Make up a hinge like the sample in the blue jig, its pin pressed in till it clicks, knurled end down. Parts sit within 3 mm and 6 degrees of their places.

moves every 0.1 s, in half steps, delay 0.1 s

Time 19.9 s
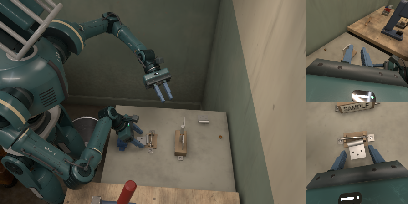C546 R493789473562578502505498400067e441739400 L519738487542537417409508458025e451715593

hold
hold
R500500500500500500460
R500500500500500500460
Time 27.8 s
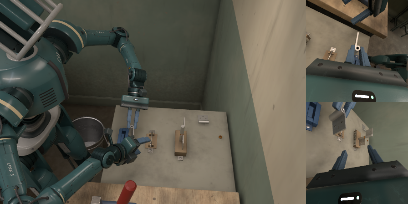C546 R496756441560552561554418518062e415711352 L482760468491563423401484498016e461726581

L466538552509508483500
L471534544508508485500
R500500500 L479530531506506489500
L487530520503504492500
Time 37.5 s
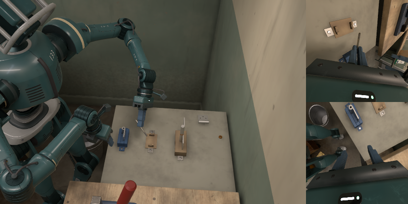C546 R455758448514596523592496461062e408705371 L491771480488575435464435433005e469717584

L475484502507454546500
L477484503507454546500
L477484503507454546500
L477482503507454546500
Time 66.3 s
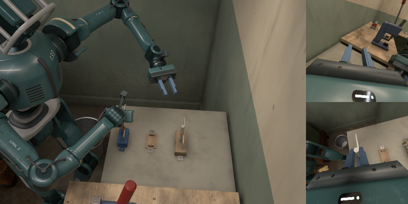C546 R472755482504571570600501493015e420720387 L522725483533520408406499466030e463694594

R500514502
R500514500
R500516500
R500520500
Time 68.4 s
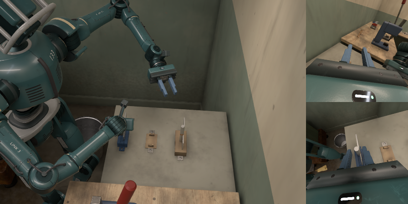C546 R472765479504571570600501494032e417725387 L522725483533520408406499466030e463694594

R489454450e480470461
R485460451
R486468459
R487474466
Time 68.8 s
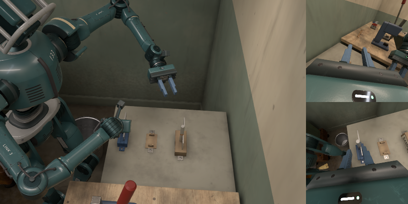C546 R469755469504571571600501493032e413720379 L522725483533520408406499466030e463694594

R491484476
R498494490
hold
R500500500
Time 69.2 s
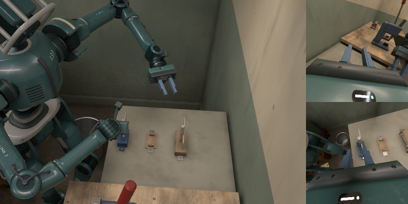C546 R468752465504571571600501494032e410718376 L522725483533520408406499466030e463694594

hold
hold
hold
hold
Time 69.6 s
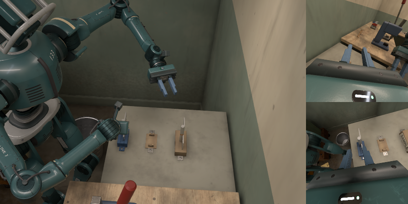C546 R468752465504571571600501494032e410718376 L522725483533520408406499466030e463694594

hold
hold
hold
hold
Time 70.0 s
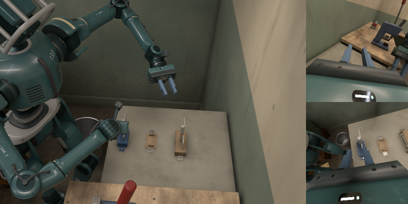C546 R468752465504571571600501494032e410718376 L522725483533520408406499466030e463694594

done
